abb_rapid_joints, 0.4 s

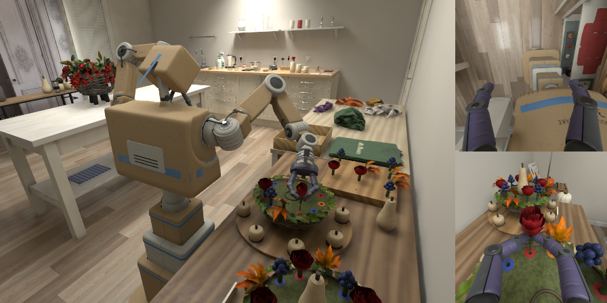R joints 119 6 126 127 -17 39 19, -3 -562 171, -90 -20 -39, -22 98 1, 3, tips 0 -10 145, 0 9 145. L joints 153 17 -93 110 -81 60 -84, 251 130 315, 0 0 -100, 0 -100 0, 126, tips 0 75 146, 0 -74 147. Torso joints 433. Base. Camera -697 -722 648, 77 48 -42, 51 -86 -4
T_ROB_R: MoveAbsJ [119.1,5.8,126.4,127.3,-16.7,39.2,18.9], vmax, fine, tool0;
T_ROB_R: g_MoveTo 2.7;
T_ROB_R: Set_thumb [0.0,-10.3,144.9];
T_ROB_R: Set_index [0.0,9.1,145.4];
T_ROB_L: MoveAbsJ [153.5,16.8,-93.3,109.9,-81.4,59.8,-83.7], vmax, fine, tool0;
T_ROB_L: g_MoveTo 126.1;
T_ROB_L: Set_thumb [0.0,74.6,146.0];
T_ROB_L: Set_index [0.0,-74.0,146.6];
Set_torso [433.3];
Set_base [0.0,0.0,0.0];

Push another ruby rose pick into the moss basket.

T_ROB_R: MoveAbsJ [117.3,7.2,127.9,126.8,-16.0,38.0,21.0], vmax, fine, tool0;
T_ROB_R: g_MoveTo 0.0;
T_ROB_R: Set_thumb [0.0,0.7,139.9];
T_ROB_R: Set_index [0.0,-6.0,138.4];
Set_base [-0.2,-0.1,0.0];
